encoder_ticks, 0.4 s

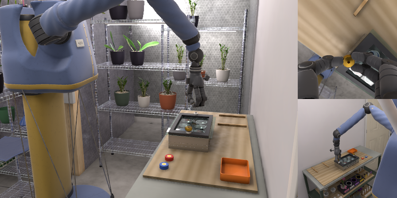R joints 114 16 -133 98 -52 17 -134, 793 -72 134, 0 0 -100, 55 -84 1, 17, tips 0 -20 158, 15 19 159, -15 20 160. Torso joints 751. Base. Camera 869 -1510 551, -21 94 -26, 98 22 -1
3341,2234,532,3164,1460,2242,521,17,0,-20,158,15,19,159,-15,20,160,751,0,0,2048

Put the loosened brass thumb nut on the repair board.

3278,2208,648,3155,1365,2203,1009,2,0,-12,154,15,13,156,-15,13,157,751,0,0,2048
